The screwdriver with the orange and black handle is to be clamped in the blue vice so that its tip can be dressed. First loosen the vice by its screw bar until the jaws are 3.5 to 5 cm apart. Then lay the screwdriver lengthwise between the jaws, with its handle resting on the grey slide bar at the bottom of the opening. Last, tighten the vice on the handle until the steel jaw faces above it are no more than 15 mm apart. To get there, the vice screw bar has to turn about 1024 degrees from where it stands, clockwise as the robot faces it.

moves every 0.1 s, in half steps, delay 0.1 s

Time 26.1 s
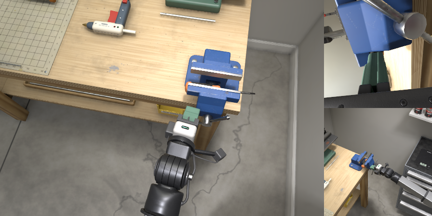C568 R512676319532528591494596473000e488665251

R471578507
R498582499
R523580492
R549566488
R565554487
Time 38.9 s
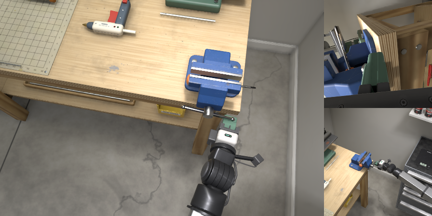C568 R546692318532528591494596473000e519679251

R511468500
R508468501
R506466502
R501466503
R498464504
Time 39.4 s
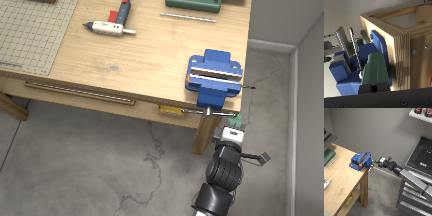C568 R548685317532528591495596473000e521673251

R494466504
R491466505
R489470506
R486470507
R484470506
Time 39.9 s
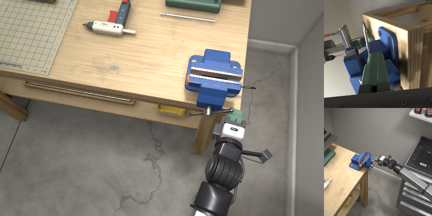C568 R545678318532528591495596473000e519667251

R480472506
R478474506
R478478506
R479480504
R479484504
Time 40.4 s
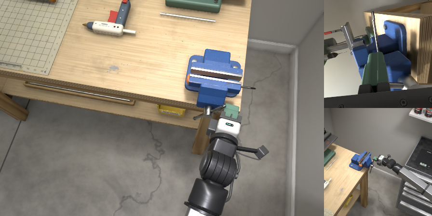C568 R542673319532528591494596472000e515662253

R479484504
R479486504
R481486505
R481486505
R481486505
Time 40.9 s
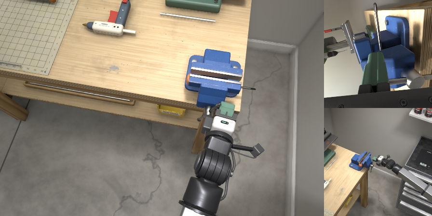C568 R539672320532528590494596472000e512661253

R479486504
R479486504
R481486505
R481486505
R481486505
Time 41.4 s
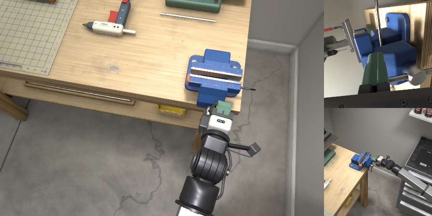C568 R537671320533528590494596472000e510660254

R481486505
R481486505
R481486505
R481484505
R481484505
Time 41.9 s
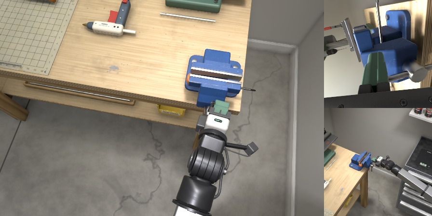C568 R535671321533528590495596472000e509660254

R481484505
R481484505
R481484505
hold
hold
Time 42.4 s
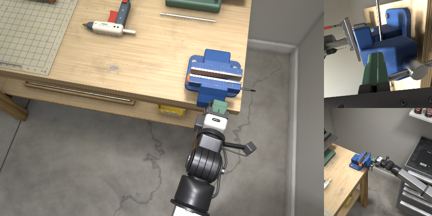C568 R534671321533528590495596472000e508660254

hold
R498490490
R509494474
R508496447
R501498428
R495490417
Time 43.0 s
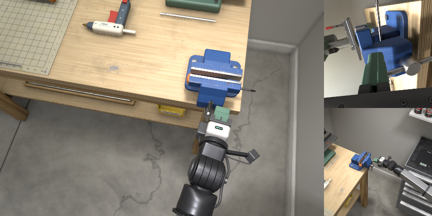C568 R535670312532528591494596473000e509660245

R496484420500500500540
R496484433500500500540
R495486450500500500540
R497490472500500500540
R498492490500500500540
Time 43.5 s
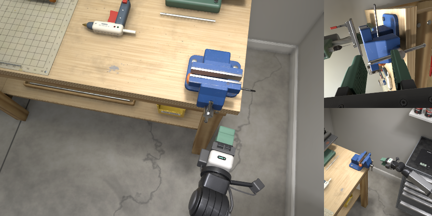C568 R535667297532528591494596473052e508658230

R498496499500500500540
R497496501500500500514
hold
hold
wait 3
R494496499
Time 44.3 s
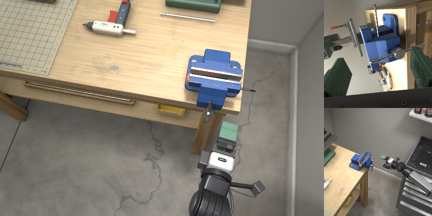C568 R535667297532528591494596473093e508657230

hold
hold
hold
hold
hold
